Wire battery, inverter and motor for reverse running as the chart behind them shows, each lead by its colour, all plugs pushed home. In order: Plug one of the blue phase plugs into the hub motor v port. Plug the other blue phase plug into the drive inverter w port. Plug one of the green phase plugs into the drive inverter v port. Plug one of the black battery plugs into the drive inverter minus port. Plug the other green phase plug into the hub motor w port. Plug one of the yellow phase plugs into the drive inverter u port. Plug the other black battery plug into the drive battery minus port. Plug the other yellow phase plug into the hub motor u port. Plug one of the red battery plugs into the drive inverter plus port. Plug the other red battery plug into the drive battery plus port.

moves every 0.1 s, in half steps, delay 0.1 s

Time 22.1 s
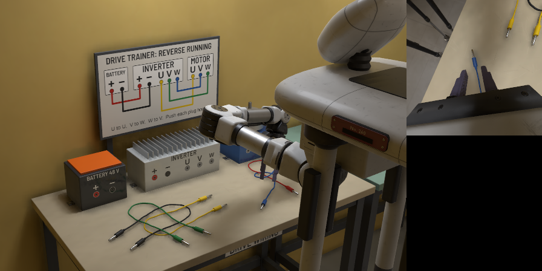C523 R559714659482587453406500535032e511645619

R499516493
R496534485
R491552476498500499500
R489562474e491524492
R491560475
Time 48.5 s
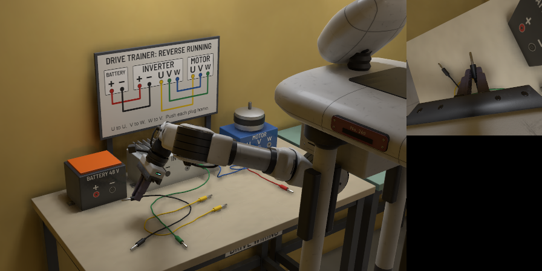C523 R452709624452586486472500596013e495630547

R564500588503572499500
R565500587502572501500
R563500586500570500500
R563500588501570498500
R562502585503570499500
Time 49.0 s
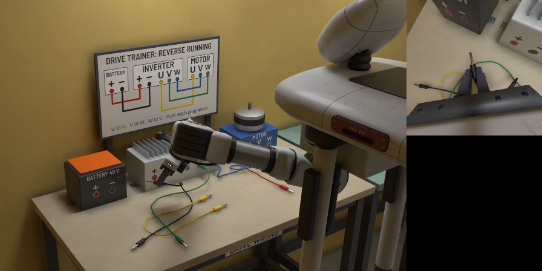C523 R467709645452587515531501595013e494630550

R558506579503568499500
R544520571500560500500
R527534564500548500500
R512544549501532498500
R498544534502516501500
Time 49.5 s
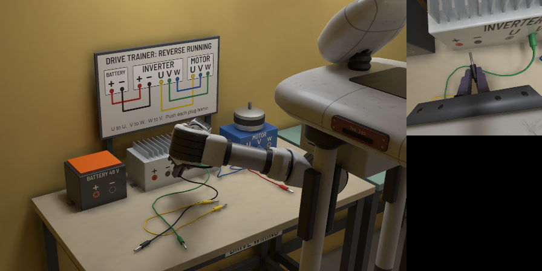C523 R480714667470587539580500560013e492639558

R495534522502506501500
R495522511
R498510504
hold
hold
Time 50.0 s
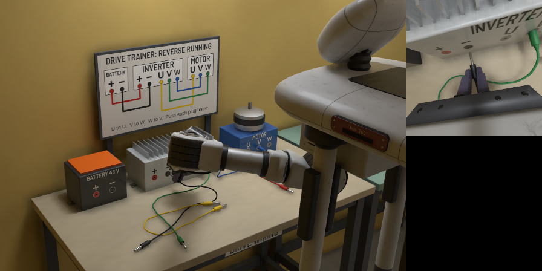C523 R479721671472587541582500557013e491643561

hold
R497500501
R494500504
R492502508
R492502509
R493502510
